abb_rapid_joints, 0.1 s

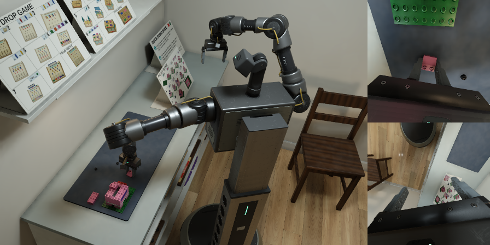R joints 155 -14 -132 84 -26 67 -155, 453 61 1298, 0 0 -100, 0 100 0, 110. L joints 82 110 -128 121 -47 -19 50, 132 569 828, 0 0 -100, 68 73 0, 31. Torso joints 787. Base. Camera -1102 649 2266, 73 -21 -66, -22 -97 6
T_ROB_R: MoveAbsJ [154.6,-14.1,-132.4,83.7,-25.7,67.1,-155.4], vmax, fine, tool0;
T_ROB_R: g_MoveTo 110.0;
T_ROB_L: MoveAbsJ [82.1,109.7,-128.5,121.0,-47.4,-19.2,50.0], vmax, fine, tool0;
T_ROB_L: g_MoveTo 30.7;
Set_torso [787.3];
Set_base [0.0,0.0,0.0];

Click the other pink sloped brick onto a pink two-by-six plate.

T_ROB_R: MoveAbsJ [154.7,-14.0,-132.3,83.8,-25.7,67.0,-155.4], vmax, fine, tool0;
T_ROB_L: MoveAbsJ [81.8,110.1,-127.4,121.4,-48.3,-19.0,50.2], vmax, fine, tool0;
T_ROB_L: g_MoveTo 0.2;
